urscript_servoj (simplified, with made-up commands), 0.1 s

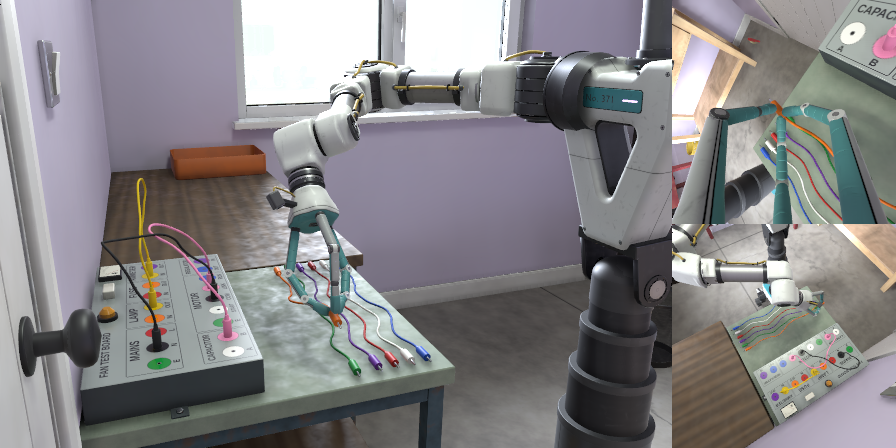R joints 94 59 -100 123 105 -45 142, 512 -56 93, 3 66 -75, 6 -75 -65, 10, tips 0 -20 200, 6 0 196, -8 -1 196. Torso joints 313. Base. Camera 767 720 474, -31 -91 -29, -95 32 -1
servoj([1.6356, 1.0282, -1.7488, 2.1476, 1.8351, -0.7826, 2.4718])
rq_move(241)
set_thumb([0.000, -0.020, 0.200])
set_index([0.006, 0.000, 0.196])
set_middle([-0.008, -0.001, 0.196])
set_torso([0.313])
set_base([0.000, 0.000, 0.0000])

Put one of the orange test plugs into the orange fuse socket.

servoj([1.7994, 1.0115, -1.6943, 2.1655, 1.8616, -1.0274, 2.5131])
rq_move(235)
set_index([-0.009, -0.003, 0.190])
set_middle([0.010, -0.002, 0.190])
